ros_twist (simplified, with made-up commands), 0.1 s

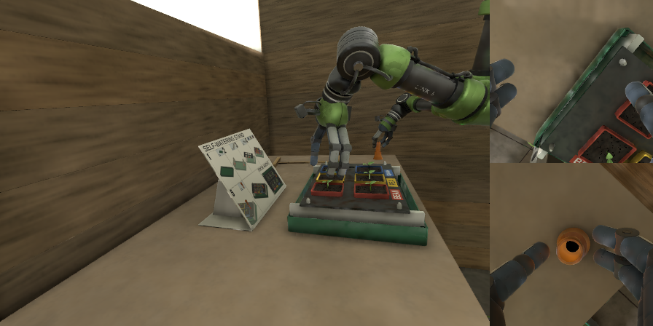R 401 -584 78, 32 -28 -91, -67 -74 0, 38, tips 0 -28 145, 12 27 147, -12 27 147. L 561 348 202, 15 9 -98, 52 -86 0, 97, tips 0 58 146, 12 -57 146, -12 -57 147. Base. Camera 484 957 356, 40 -89 -22, -92 -39 -9

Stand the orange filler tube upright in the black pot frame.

right_twist: {linear: {x: 0.000, y: 0.000, z: 0.000}, angular: {x: 0.00, y: 0.00, z: 0.00}}
right_gripper: {position: 0.019}
right_thumb: {thumb_x: 0.000, thumb_y: 0.080, thumb_z: 0.000}
right_index: {index_x: 0.000, index_y: -0.080, index_z: 0.000}
right_middle: {middle_x: 0.000, middle_y: -0.080, middle_z: 0.000}
left_twist: {linear: {x: 0.000, y: 0.000, z: 0.000}, angular: {x: 0.00, y: 0.00, z: 0.00}}
left_gripper: {position: 0.081}
left_thumb: {thumb_x: 0.000, thumb_y: -0.080, thumb_z: 0.000}
left_index: {index_x: 0.000, index_y: 0.070, index_z: 0.000}
left_middle: {middle_x: 0.000, middle_y: 0.070, middle_z: 0.000}
cmd_vel: {linear: {x: 0.000, y: 0.000}, angular: {z: 0.00}}
